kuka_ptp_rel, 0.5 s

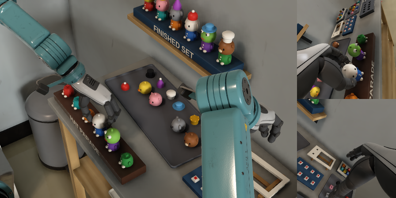R joints 95 54 -58 108 65 -91 46, 570 -274 250, 0 0 -100, 100 0 0, 96, tips 15 -12 123, 21 106 124, 4 106 125. L joints 105 52 -106 129 59 -47 40, 450 117 77, 0 0 -100, -67 74 0, 36, tips 14 -22 124, 24 -73 125, 6 -72 125. Torso joints 216. Base. Camera 120 -591 832, 43 61 -66, 82 -57 0

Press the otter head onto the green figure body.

R: PTP_REL {A1 -0.06, A2 0.02, A3 -0.02, A4 -0.03, A5 -0.02, A6 0.07, A7 -0.03}
L: PTP_REL {A1 3.49, A2 0.08, A3 1.98, A4 0.46, A5 5.77, A6 -2.04, A7 -1.78}
L: GRIP(52.1)
L: SET_thumb({thumb_x 0.9, thumb_y 8.8, thumb_z 0.1})
L: SET_index({index_x 0.1, index_y -8.4, index_z 0.1})
L: SET_middle({middle_x 0.4, middle_y -8.2, middle_z 0.2})
